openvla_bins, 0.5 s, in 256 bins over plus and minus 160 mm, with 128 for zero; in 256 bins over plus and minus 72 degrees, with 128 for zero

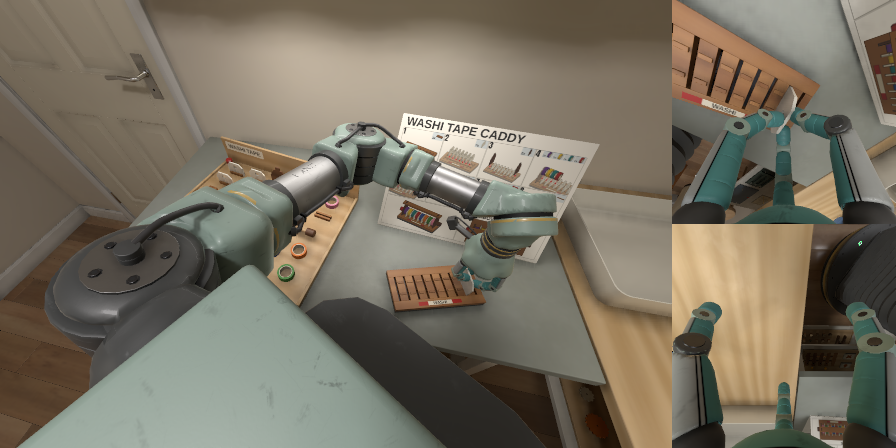R 536 413 236, 0 62 78, -75 -52 41, 142, tips 0 -82 147, 71 41 147, -71 41 147. L 303 118 579, 11 55 83, 43 -78 46, 10, tips 0 15 147, 6 -4 144, -14 -9 148. Base. Head 42 52. Camera 594, 0 -62 -78

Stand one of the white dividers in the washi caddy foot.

128 128 128 128 128 128 255 128 128 128 128 128 128 128 128 128 127 129 133 125 130 127 0 128 128 128 128 128 128 128 128 128 128 128 128 128 128
